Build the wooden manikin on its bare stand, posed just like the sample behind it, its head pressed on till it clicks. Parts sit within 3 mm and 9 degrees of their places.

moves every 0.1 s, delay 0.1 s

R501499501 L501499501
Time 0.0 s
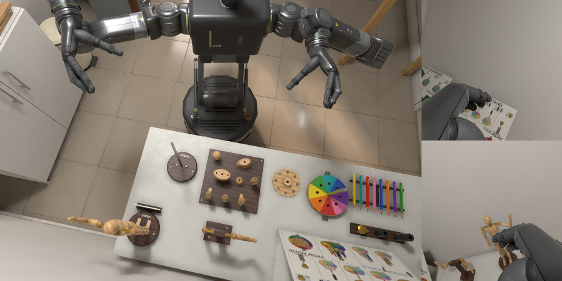C571 R435637341575553459452500412096t515488623i521606624m504606625r487607622l472604602e385683407 L568658337450541424435539565096t515512623i521394624m504394625r487393622l472396602e644688395

R501496502 L501497501
R501490503e501493499 L501490502e495501494
R501481503499500500500e502485500 L500482503499500500500e491498491
R501474503e502478502 L500474503e489493491
R500470503e504474500 L500470503e488489491
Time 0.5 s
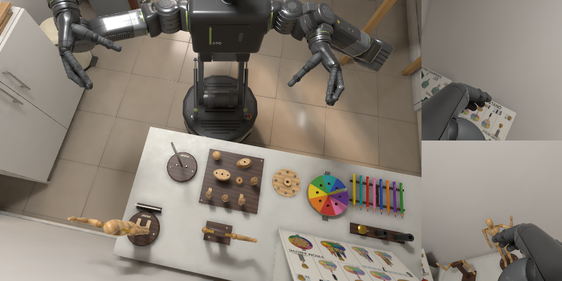C571 R435633342575552459452499412096t515488623i521606624m504606625r487607622l472604602e386681406 L568654337450541424435540565096t515512623i521394624m504394625r487393622l472396602e643688393

R500467502e505471498 L501467501e487486491
R501470500e504472500 L501471500e489486494
R501474499e502474503 L501475499e491486497
R501476499e501476503 L500476500e492486498
R501476499e501476503 L500476500e492486497
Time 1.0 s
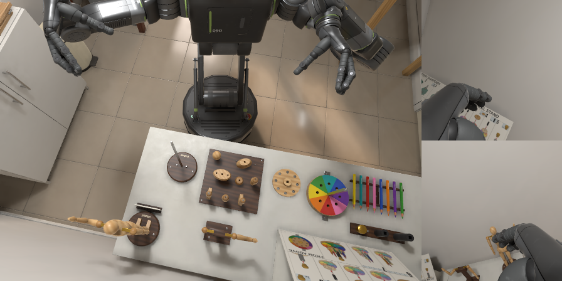C571 R435619343575552459452499412096t515488623i521606624m504606625r487607622l472604602e388667406 L568640338450541424435540565096t515512623i521394624m504394625r487393622l472396602e637681390

R501478499e501478503 L501477500e491488497
R500479499e501478503 L501479499e491489497
R501478499e501477502 L501478499e489490495
R501480499e501479502 L501481499e487493494
R501486499e499483505 L501487499501500500500e487499495
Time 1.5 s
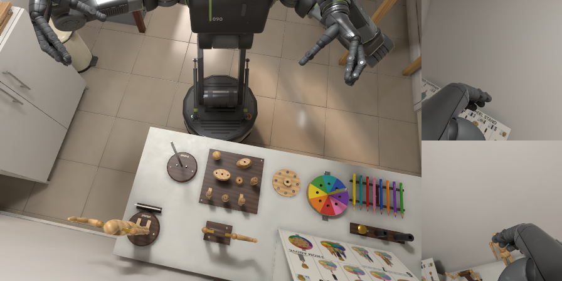C571 R435608342575552459452499412096t515488623i521606624m504606625r487607622l472604602e388656408 L568629337450541424435540564096t515512623i521394624m504394625r487393622l472396602e633675388

R500493499501500500500e499491504 Le488504495
L500499499
hold
L501498500
hold
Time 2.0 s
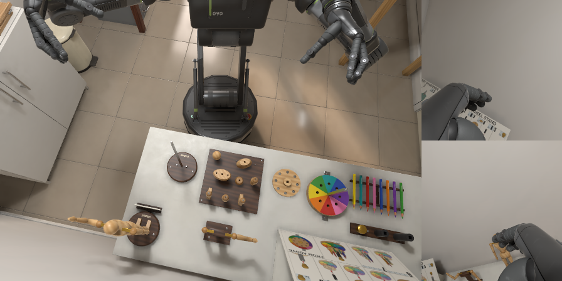C571 R434606341575553460452500412096t515488623i521606624m504606625r487607622l472604602e388652409 L568627337450542424435539565096t515512623i521394624m504394625r487393622l472396602e629676386

hold
B502501496
B508502484
B516504468
R502500497 B523506452
B529508440
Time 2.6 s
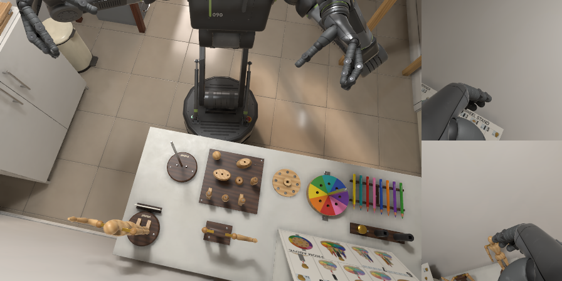C571 R429606344572553455447500415096t515488623i521606624m504606625r487607622l472604602e387652411 L562626331445541427439539569096t515512623i521394624m504394625r487393622l472396602e627676378

B533508432
R501499499 B536509427
B536509427
B534508430
B530507439
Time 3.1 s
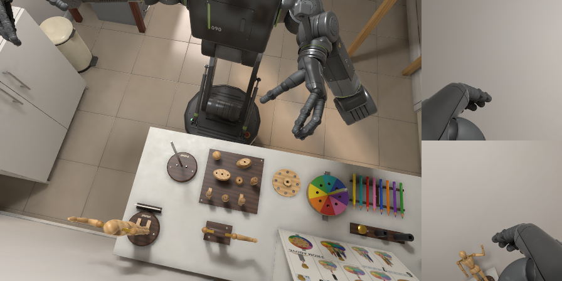C571 R410606349559553439428500431096t515488623i521606624m504606625r487607622l472604602e385652426 L535627304429542443458539582096t515512623i521394624m504394625r487393622l472396602e610676337

B524506451
B517505464
B509502481
hold
hold
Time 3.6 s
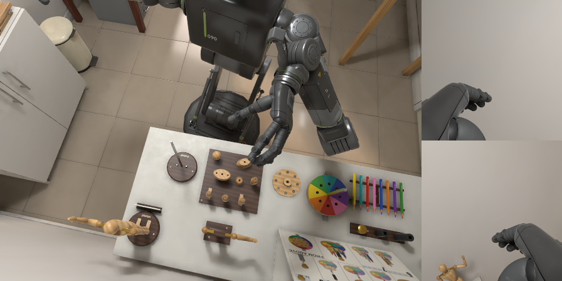C571 R399606355550553431419500441096t515488623i521606624m504606625r487607622l472604602e386652437 L518627294422542453469539587096t515512623i521394624m504394625r487393622l472396602e594676312

hold
hold
hold
hold
hold
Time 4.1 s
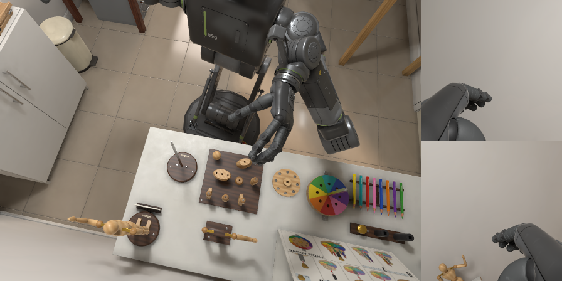C571 R399606356550553431419500441096t515488623i521606624m504606625r487607622l472604602e386652436 L518627294422542453469539587096t515512623i521394624m504394625r487393622l472396602e594676313

hold
hold
hold
R503498499499499499500
R507497497499497497500
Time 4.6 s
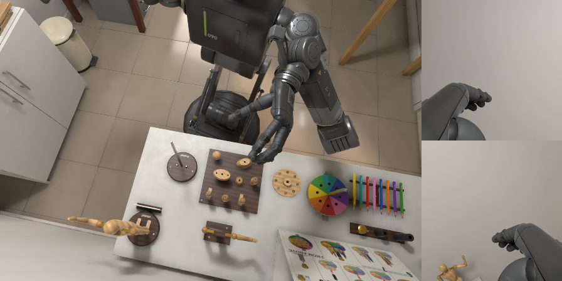C571 R399606356550553431419500441096t515488623i521606624m504606625r487607622l472604602e386652436 L518627294422542453469539587096t515512623i521394624m504394625r487393622l472396602e594676313

R511496496498495495500e500501500
R516495494497494493500e500500501
R520493494495492491500e500501501
R524490493495490489500e500501499
R526488493494489486500e500501499
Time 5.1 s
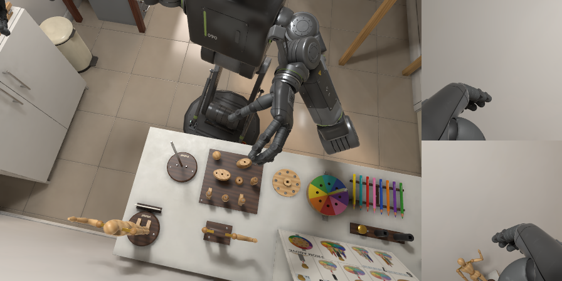C571 R406604353562543434426505433096t515488623i521606624m504606625r487607622l472604602e386652436 L518627294422542453469539587096t515512623i521394624m504394625r487393622l472396602e594676313

R529485494494488482500e500502499
R532483496494486479500e500503499
R532479498494484476500e500503497
R532475500494483472500e499502498
R529472501495483469500e499503498
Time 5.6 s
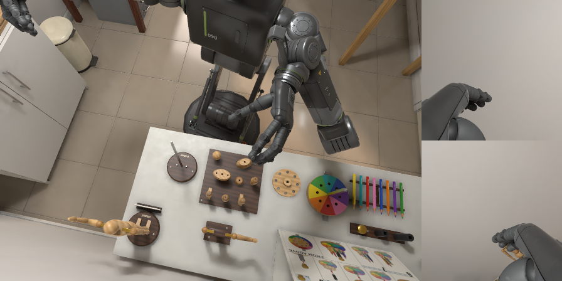C571 R421594352585512449447519417096t515488623i521606624m504606625r487607622l472604602e386653435 L518627294422542453469539587096t515512623i521394624m504394625r487393622l472396602e594676313

R525468503496483465500e499502498
R518465505498482462500e499503499
R511462506500481458500e499503500
R501460506501481455500e500503498
R491461503504482452500e499504499
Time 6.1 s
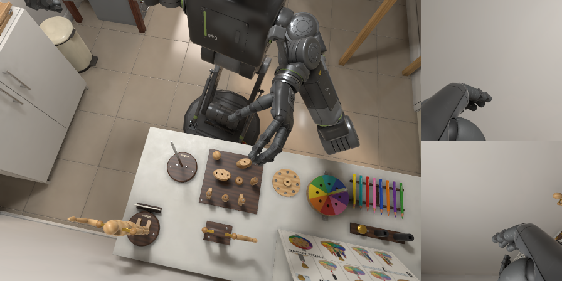C571 R431576354586455475492536407096t515488623i521606624m504606625r487607622l472604602e386654434 L518627294422542453469539587096t515512623i521394624m504394625r487393622l472396602e594676313

R479464499506482449500e500504497
R468469493509482446500e500505497
R458476487511482444500e500503496
R450486481513482444500e500503497
R446497476515483444500e500503497
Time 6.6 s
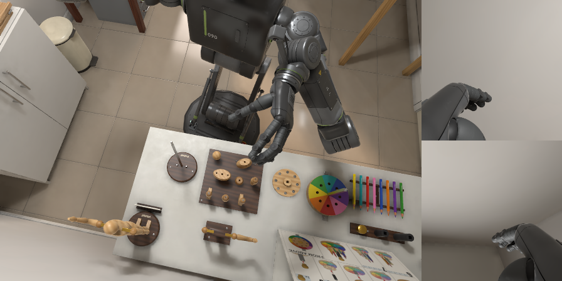C571 R414559352526405483550528418096t515488623i521606624m504606625r487607622l472604602e386655433 L518627294422542453469539587096t515512623i521394624m504394625r487393622l472396602e594676313

R446507473516484446500e500502498
R450517471517485447500
R455527469518486449500
R463536469519487451500e500499498
R470544469521488452500e500499497
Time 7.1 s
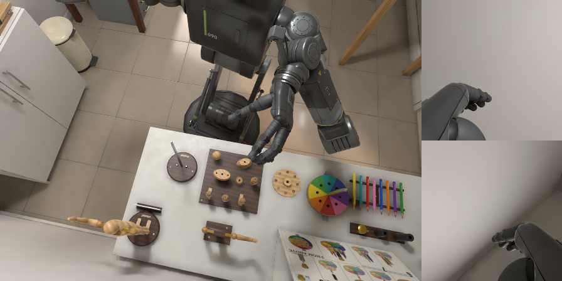C571 R387567337452425454578488438096t515488623i521606624m504606625r487607622l472604602e386656432 L518627294422542453469539587096t515512623i521394624m504394625r487393622l472396602e594676313

R480553468523488454500e500500497
R489558471524488456500e500498499
R499565474526488457500e500498500
R508567480527488459500
R517567486528489461500
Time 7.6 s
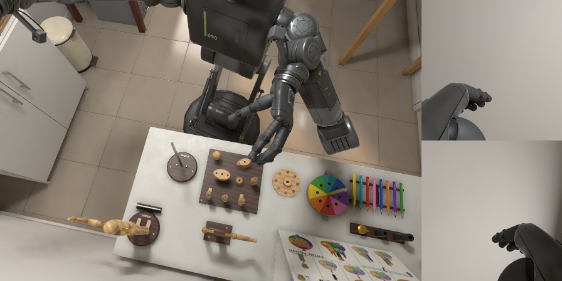C571 R378598321433498426567455441096t515488623i521606624m504606625r487607622l472604602e386656432 L518627294422542453469539587096t515512623i521394624m504394625r487393622l472396602e594676313

R523565493528489464500
R529562498528488465500
R530556502527489466500
R530550505526489467500e500499496
R528543506525490468500
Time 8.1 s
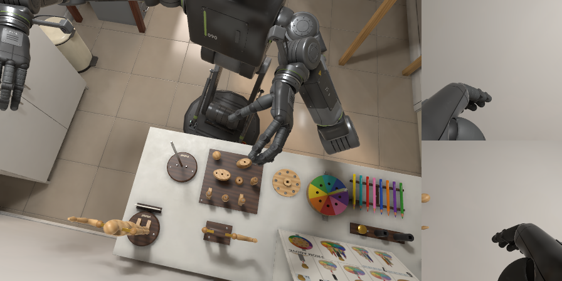C571 R391631319466564431549450429096t515488623i521606624m504606625r487607622l472604602e386656431 L518627294422542453469539587096t515512623i521394624m504394625r487393622l472396602e594676313

R525536507522491468500
R524529507520492469500
R520522507518494471500
R518517506516494473500
R516512505514494476500
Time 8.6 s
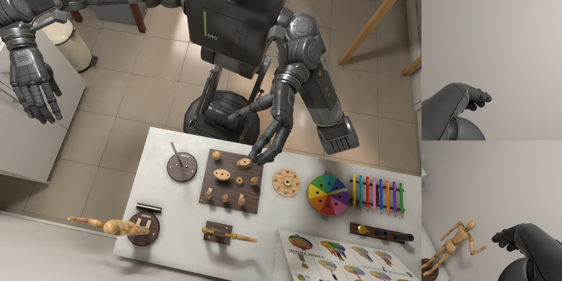C571 R404648323514589457535455418096t515488623i521606624m504606625r487607622l472604602e386658427 L518627294422542453469539587096t515512623i521394624m504394625r487393622l472396602e594676313

R514508506512495478500e501504494
R512504506510496481500e501502496
R509503505509496484500e501502496
R508502504507496487500e501503495
R506501504505497491500
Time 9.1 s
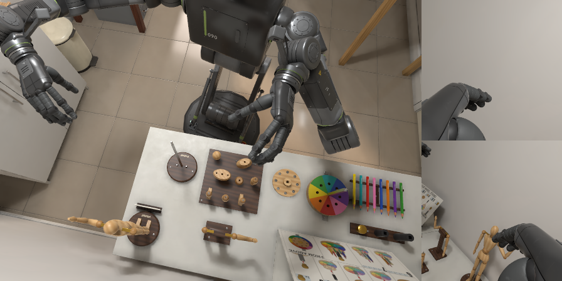C571 R411652326546585476528460413096t515488623i521606624m504606625r487607622l472604602e387660424 L518627294422542453469539587096t515512623i521394624m504394625r487393622l472396602e594676313

R504499503503498494500
R503499502502499496500
hold
hold
hold
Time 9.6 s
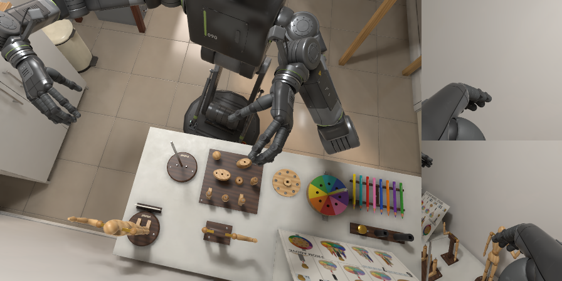C571 R413652327554582481527461412096t515488623i521606624m504606625r487607622l472604602e387661423 L518627294422542453469539587096t515512623i521394624m504394625r487393622l472396602e594676313

hold
R501499501
R502498502
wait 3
R502505498t500503501i500497501m500497500r500497500l500498501 L501503501500501497500t500497501i500503501m500503500r500503500l500502501
R504512495t500508501i500492501m500491500r500491500l500494503 L500507501499502494500t500492501i500508501m500509500r500509500l500506503
R508524491t500512501i500489501m500488500r500488500l500492504 L500513500499504490500t500488501i500511501m500512500r500512500l500508504
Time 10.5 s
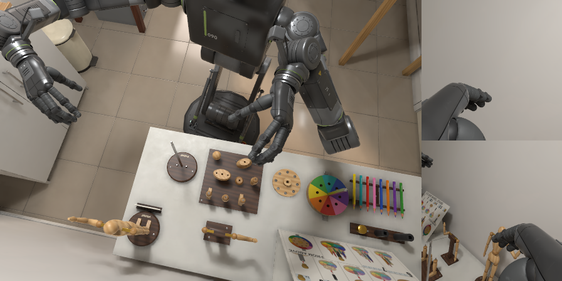C571 R413652327554582480527461412096t515488623i521605624m504606625r487606622l472604602e387661423 L518627294422542453469539587096t515512623i521395624m504394625r487394622l472396602e594676313

R511532488t500511500i500488500m500488500r500488500 L499517500499505486500t500489500i500512500m500512500r500512500
R513540485t500511500i500489500m500488500r500488500l500496502 L499521500499507483500t500489500i500511500m500512500r500512500l501504502
R513544483500500501500t500512500i500489500m500488500r500488500l501493503e502515495 L498523501499507482500t500488500i500511500m500512500r500512500l501507503
R512542484t500512500i500489500m500488500r500489500l501488503 L498523501498507482500t500486500i500512500m500512500r500512500l501512503
R511538486t500511500i500496500m500498500r500495500 L498522501498507482500t500488500i500511500m500512500r500512500l500509502
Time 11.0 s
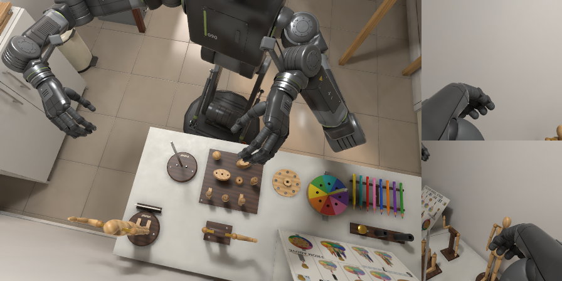C571 R417668320554582481527462412066t515506624i521587626m504587625r488587622l472595607e388668422 L517637294430559459487546588067t515494624i521413626m504413625r488413622l472405607e599677315

R508528490500500500500t500501500m500499500l500497501 L498522501498507481500t500489500i500512500m500512500r500512500l500510500
R506519493t500499500i500499500m500499500r500498500l500497500 L497523501499507481500t500491500i500505500m500505500r500505500l500511500
R503508497t501513498i500490499m500493499 L497523501499507482500t500498500i500506500m500505500r500505500l500511500
Rt500501500i500498500m500498500l500500499 L497523501499507482500t500498500i500503500l500505500
R501499501t500507500i500496500m500497500l500499499 L497523501498507482500t500498500m500502500l500503500
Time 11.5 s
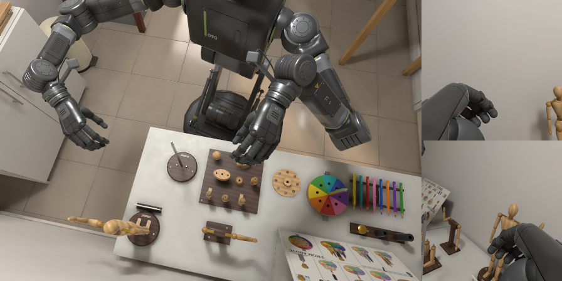C571 R421681315554582481527462412050t515514624i521580625m504581625r488581622l473583610e389673419 L516649294447577464512548587037t515479624i521427626m504426625r488426622l473424609e602676316

Rt499494501i500503501m500501501 L497523501498507481500t501487497i500507498m500504499l500501500
Ri500501500l500498500 L497523501498507482500t500499500i500501500m500501500
Ri500502500m500501500 L496524501499507482500t500501500i500499500
L496524501499507482500
L496524502499507481500m500499500
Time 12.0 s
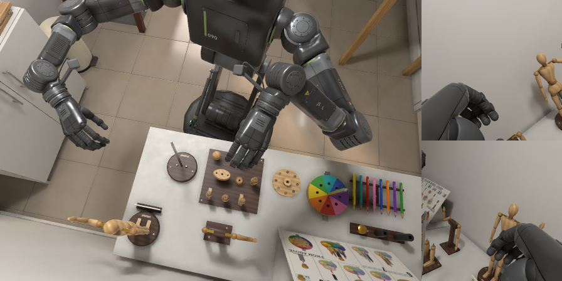C571 R421681315553582481527462412049t515515625i521579626m504579626r488580622l473582609e389673419 L515662294469589467537543582029t515475624i521431625m504430625r488429622l473427609e602675316

L497524502498507481500
L497524502498507482500
L497524501498507482500
L497525501499507482500
L496525501499507482500
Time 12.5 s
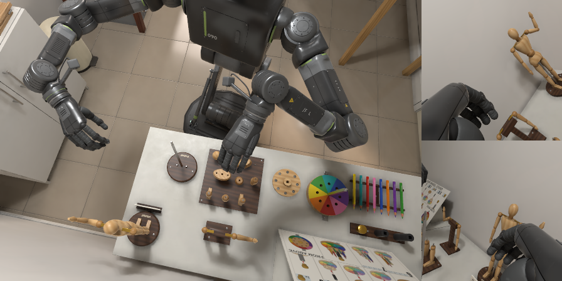C571 R421681315554582481527462412050t515514625i521579626m504580625r488580622l473582609e389673419 L514674294494594467558530576032t515477624i521430625m504429625r488429622l473427609e598675314

L497525502498507482500
L496524502498507481500
L497525502498507482500
L495527500499507482500
L494532497499507483500e487503497
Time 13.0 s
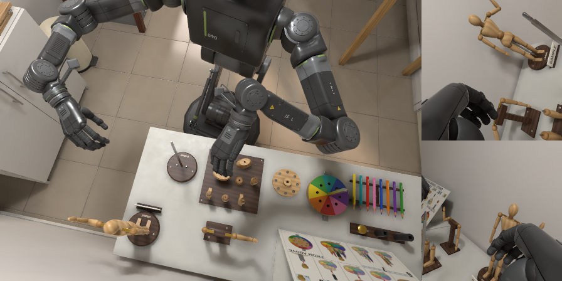C571 R421681315554582481527462412050t515514625i521579626m504580625r488580622l473582609e389673419 L513686294519591464573511568032t515477624i521430625m504429625r488429622l473427609e592676312

L489540491499504489500e490510499
L486547485499502495500
L483551482
L483551480
L482551479
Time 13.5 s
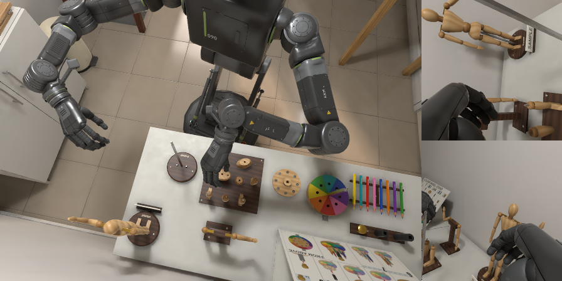C571 R421681315554582481527462412050t515514625i521579626m504580625r488580622l473582609e389673419 L507706289532586461578499563033t515477624i521430625m504429625r488429622l473427609e587682312

L482551480
L485548482
L488543486e492516505
L493534491e495511504
L497523497
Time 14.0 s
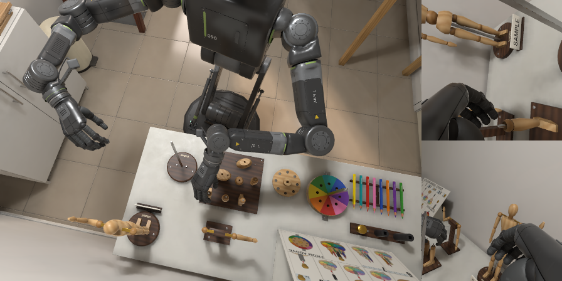C571 R421682315554582481527462412050t515514625i521579626m504580625r488580622l473582609e389673419 L500731280533586461578499563033t515477624i521430625m504429625r488429622l473427609e582692315

L500512500
hold
hold
hold
hold
hold
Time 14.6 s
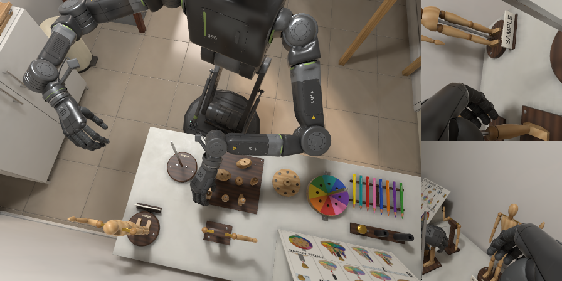C571 R421681315554582481527462412050t515514625i521579626m504580625r488580622l473582609e389673419 L498737279532586461578500563033t515477624i521430625m504429625r488429622l473427609e581695316

L502498501
L503498501
hold
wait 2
L500503501
L500508502500500501500
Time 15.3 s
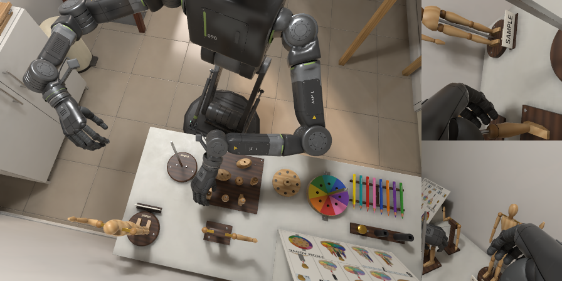C571 R421681315554582481527462412050t515514625i521579626m504580625r488580622l473582609e389673419 L499737279532586461578500563033t515477624i521430625m504429625r488429622l473427609e582695316

L500512503
L500512502
L500510501
L501509501
hold
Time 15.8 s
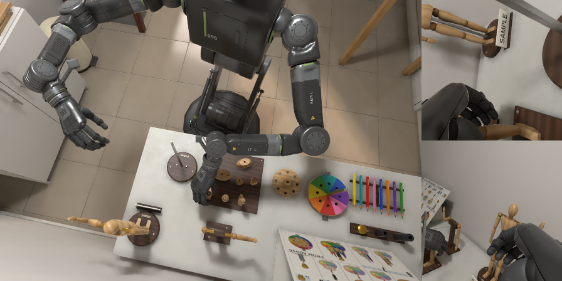C571 R421681315554582481527462412050t515514625i521579626m504580625r488580622l473582609e389673419 L498742280531587461578500563033t515477624i521430625m504429625r488429622l473427609e582697317

L501501500
hold
Lt500498500i500502500m500503500r500503500l500502500
Lt500492500i500508500m500508500r500508500l500508500
Lt500499500i500501500m500501500r500506500l500506500
Lt500495499i500502499m500501499r500505500l500506500
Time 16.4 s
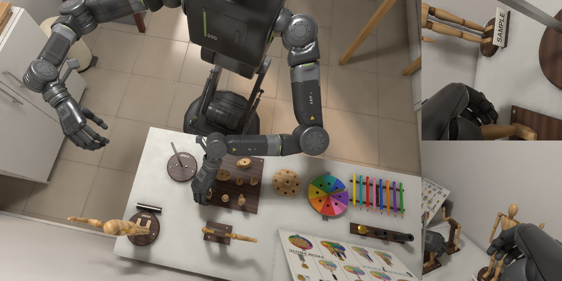C571 R421681315554582481527462412050t515514625i521579626m504580625r488580622l473582609e389673419 L498744280531587461578500563028t515475624i521432625m504432625r488432622l473429609e582698318

Lt500498500i500503500m500504500r500503500
Li500504500m500504500r500504500l500504500
Lt500498501m500504501
Lt500497500i500503500m500503500
Lt500499500i500501500m500501500
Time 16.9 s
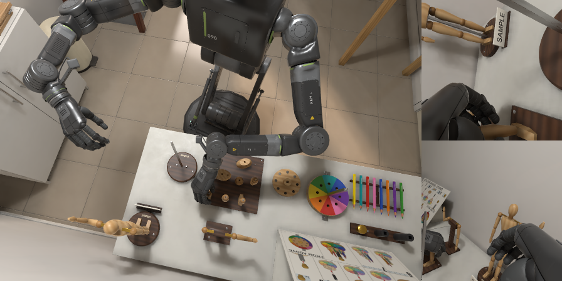C571 R421681315554582481527462412050t515514625i521579626m504580625r488580622l473582609e389673419 L498743280531587461578500563019t515471624i521437625m504437625r488438622l472436609e582698318

Lt500495498i500503499m500502499r500504500l500504500
hold
Lt500495499i500503500
L501498501i500502500m500502499
L501495501
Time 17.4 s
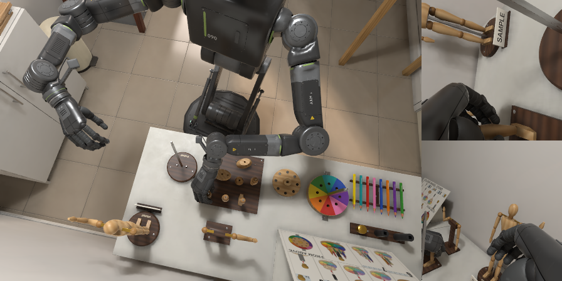C571 R421681315554582481527462412050t515514625i521579626m504580625r488580622l473582609e389673419 L498743280531587461578500563015t516468624i521439625m504438625r488443622l472441609e582698318

L501492501m500503499l500501500
L501489500i500502499r500501500
L501490500
L501493500
hold
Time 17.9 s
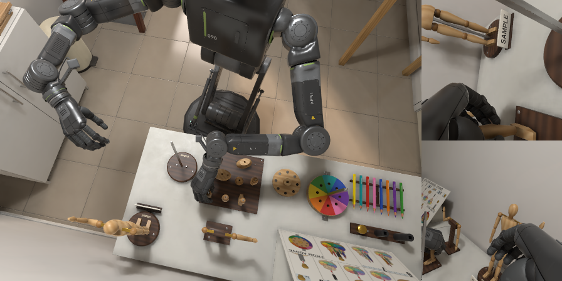C571 R421681315554582481527462412050t515514625i521579626m504580625r488580622l473582609e389673419 L498740280531587461578501563015t516468624i521439625m504438625r488444622l472442609e582697317

hold
hold
L500493504
L499488510
L495487524
L491492538501501500500
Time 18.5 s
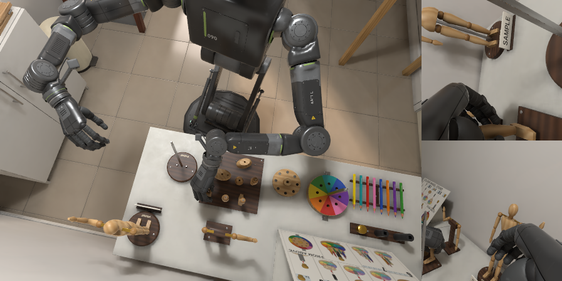C571 R421681315554582481527462412050t515514625i521579626m504580625r488580622l473582609e389673419 L498738281531587461578500563015t516468624i521439625m504438625r488444622l472442609e581696317

L488495549e484507501
L487495552e480508502
L487495554501500500500e475510504
L486495554501501500500e472512506
L483495553501501500500e466513507
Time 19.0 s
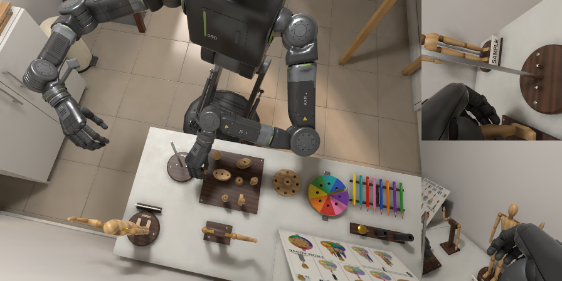C571 R421681315554582481527462412050t515514625i521579626m504580625r488580622l473582609e389673419 L492735303530587462579500562015t516468624i521439625m504438625r488444622l472442609e574699318

L478495551501501500500e459512508
L469495543e452510510
L460495533501500500500e449505512
L453494517501501501500e450499511
L452494502502501501500e458493508
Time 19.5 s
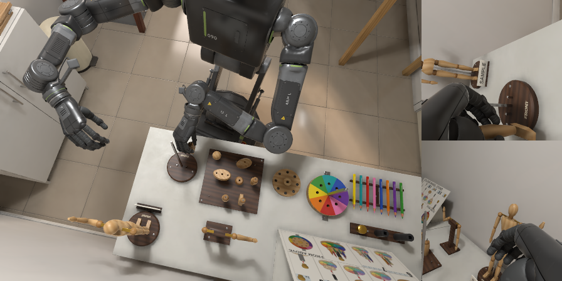C571 R421681315554582481527462412050t515514625i521579626m504580625r488580622l473582609e389673419 L479733325530588462579499561015t516468624i521440625m504438625r488444622l472442609e554704322

L465494480
L481494465
L498500462500501501500
L505505469
L507509482
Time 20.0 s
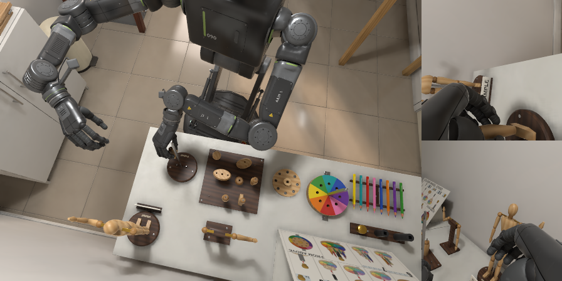C571 R421682315554582481527462412050t515514625i521579626m504580625r488580622l473582609e389673419 L464731316529589464580498560015t516468624i521440625m504438625r488444622l472442609e544701322

L505508492
L503506498
hold
hold
hold
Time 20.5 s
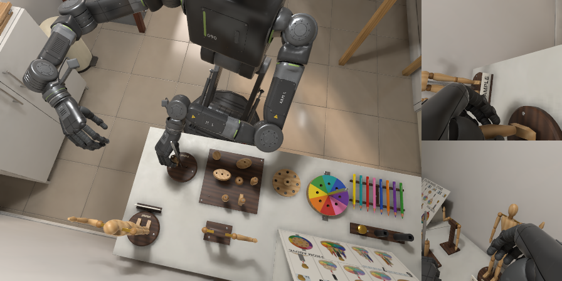C571 R421681316554582481527462412050t515514625i521579626m504580625r488580622l473582609e389673419 L466735311528589464580499560015t516468624i521440625m504438625r488444622l472442609e548702322

L503501498
L503503497
L503503497
L502502500
L502502500
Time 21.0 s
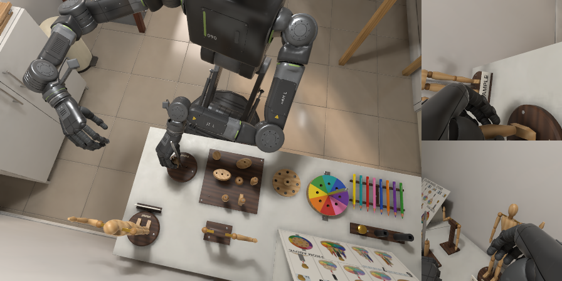C571 R421681315554582481527462412050t515514625i521579626m504580625r488580622l473582609e389673419 L467736310528589464580499560015t516468624i521440625m504438625r488444622l472442609e549702322

L501502501
L501502500
L501503501
L502503501
L502502501
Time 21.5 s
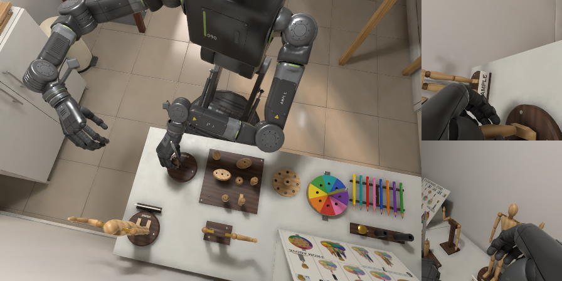C571 R421681315554582481527462412050t515514625i521579626m504580625r488580622l473582609e389673419 L467738310528589464580499560015t516468624i521440625m504438625r488444622l472442609e549702322

L501501500
hold
hold
hold
L501501501
L501503502499500500500
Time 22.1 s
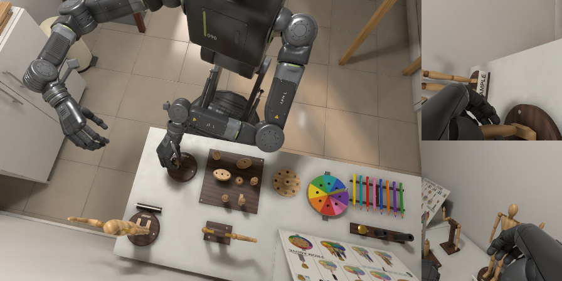C571 R421681315554582481527462412050t515514625i521579626m504580625r488580622l473582609e389673419 L467739310528589464580499560015t516469624i521440625m504438625r488444622l472442609e549703322

L501505502
L501505501t499496499m500502500
L501503500t500499500i500501500m500501500
Lt500501500i500499500m500499500r500499500l500499500
Lt500502500i500498500r500498500l500498500
